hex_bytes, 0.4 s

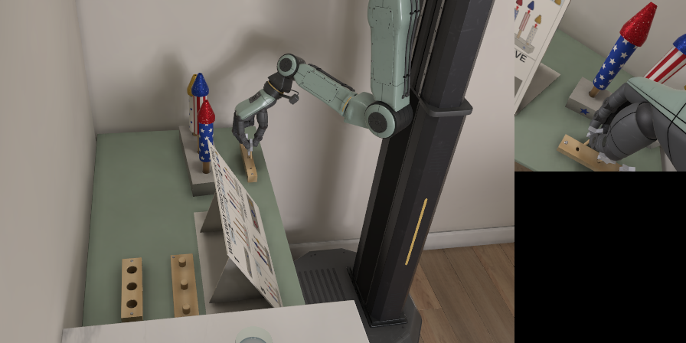R 35 1069 1478, 4 99 -12, -99 2 -16, 4, tips 20 44 148, 30 67 150, 8 67 149, -13 49 72. Base. Camera 1195, 3 63 78, 100 -5 0

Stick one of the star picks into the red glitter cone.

9168953B07FE7E57BAFEC8008008008008008008008008008008047E7800800800
